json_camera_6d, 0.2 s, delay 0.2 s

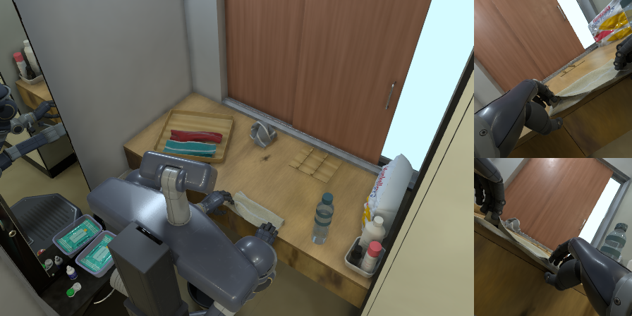R 115 299 1713, 32 -13 94, 29 -93 -23, 22, tips 15 29 124, 21 65 125, 4 67 125, -13 65 122, -28 67 109. L -41 206 1776, 49 30 82, -54 84 2, 35, tips 15 -22 124, 21 -72 126, 4 -72 126, -13 -72 122, -27 -74 109. Base. Camera 2235, -1 -70 -72
{"right": {"position": [0.115, 0.299, 1.713], "rotation": [-0.901, -0.349, 0.258, 0.293, -0.928, -0.232], "gripper": 0.022, "thumb": [0.015, 0.029, 0.124], "index": [0.021, 0.065, 0.125], "middle": [0.004, 0.067, 0.125], "ring": [-0.013, 0.065, 0.122], "little": [-0.028, 0.067, 0.109]}, "left": {"position": [-0.041, 0.206, 1.776], "rotation": [0.687, 0.453, -0.569, -0.541, 0.841, 0.015], "gripper": 0.035, "thumb": [0.015, -0.022, 0.124], "index": [0.021, -0.072, 0.126], "middle": [0.004, -0.072, 0.126], "ring": [-0.013, -0.072, 0.122], "little": [-0.027, -0.074, 0.109]}, "base": [0.000, 0.000, 0.000]}

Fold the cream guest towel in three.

{"right": {"position": [0.115, 0.295, 1.711], "rotation": [-0.901, -0.348, 0.258, 0.292, -0.928, -0.232], "gripper": 0.009, "thumb": [0.015, 0.036, 0.124], "index": [0.021, 0.057, 0.125], "middle": [0.004, 0.060, 0.125], "ring": [-0.013, 0.057, 0.122], "little": [-0.028, 0.058, 0.109]}, "left": {"position": [-0.041, 0.206, 1.776], "rotation": [0.687, 0.453, -0.569, -0.541, 0.841, 0.017], "gripper": 0.035, "thumb": [0.015, -0.022, 0.125], "index": [0.021, -0.072, 0.126], "middle": [0.004, -0.072, 0.126], "ring": [-0.012, -0.072, 0.122], "little": [-0.027, -0.074, 0.109]}, "base": [0.000, 0.000, -0.001]}
